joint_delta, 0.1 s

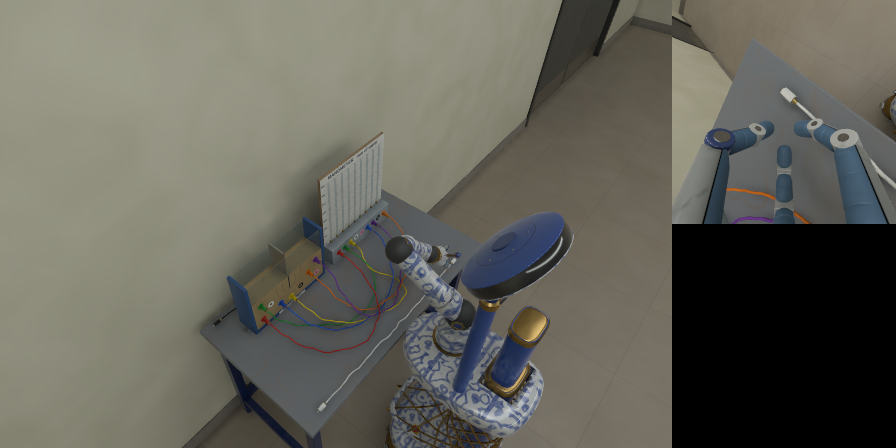R joints -21 46 -64 139 -37 -8 -81, 318 -334 83, 4 -65 -76, -5 75 -66, 27, tips 0 -22 147, 19 11 147, -18 11 147. Torso joints 568. Base. Camera -269 986 1768, 47 -50 -72, -75 -66 -3

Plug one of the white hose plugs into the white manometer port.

R535559505500522453511501t500500500i500500500m500500500 B500500500
